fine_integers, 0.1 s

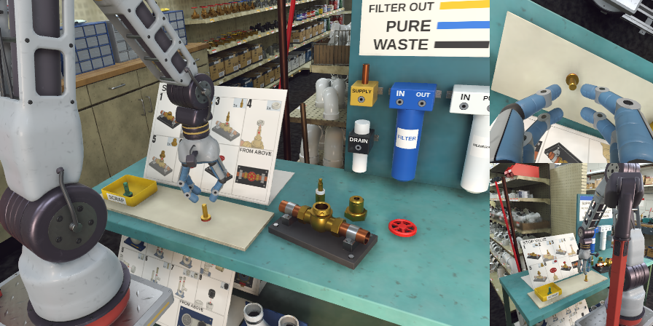R 638 -56 74, 0 0 -100, -43 90 0, 25, tips 19 -21 146, 18 20 146, -18 20 146, -18 -20 146. Camera 21 -535 514, 78 46 -43, 47 -88 -7
63840,-5604,7356,-6863,30615,40,2497,1896,-2057,14622,1842,2039,14613,-1842,2047,14643,-1842,-1983,14621

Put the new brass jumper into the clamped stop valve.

63902,-5523,6256,-6857,30613,31,2489,1897,-2057,14571,1842,2088,14618,-1842,2057,14638,-1842,-1992,14616
